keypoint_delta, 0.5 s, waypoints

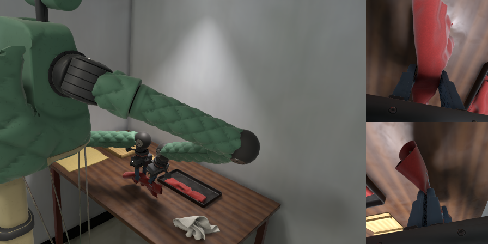R -82 847 1374, -28 93 25, -67 0 -75, 3. L -143 861 1429, 0 100 0, 66 0 75, 36. Base. Camera 957, 3 35 94, 100 -9 0

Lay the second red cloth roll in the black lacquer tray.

R552498486505501502499501495 L552498486499500496505500502 B500500500
